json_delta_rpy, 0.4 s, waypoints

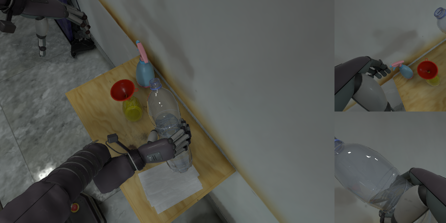R 754 -57 213, 82 45 -35, 57 -68 46, 31, tips 18 22 138, 19 69 138, 4 68 137, -12 74 136, -28 88 120. L 597 267 365, 0 0 -100, -100 0 0, 114, tips 15 24 137, 21 -109 141, 4 -109 140, -13 -110 136, -28 -111 118. Camera 562 -266 870, 27 34 -90, 82 -57 3

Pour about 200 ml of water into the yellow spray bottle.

{"right": {"position": {"x": -26.7, "y": -3.0, "z": -1.1}, "rotation": {"roll": -19.7, "pitch": 1.6, "yaw": 2.0}, "grip": 0.14, "thumb": {"thumb_x": 0.4, "thumb_y": 22.1, "thumb_z": -5.1}, "index": {"index_x": 0.4, "index_y": -8.2, "index_z": -1.0}, "middle": {"middle_x": 0.0, "middle_y": -0.2, "middle_z": -0.1}, "ring": {"ring_x": 0.0, "ring_y": 0.4, "ring_z": 0.0}, "little": {"little_x": 1.1, "little_y": -4.5, "little_z": 0.7}}, "left": {"position": {"x": 0.0, "y": 0.1, "z": 0.0}, "rotation": {"roll": 0.0, "pitch": -0.1, "yaw": 0.0}}}
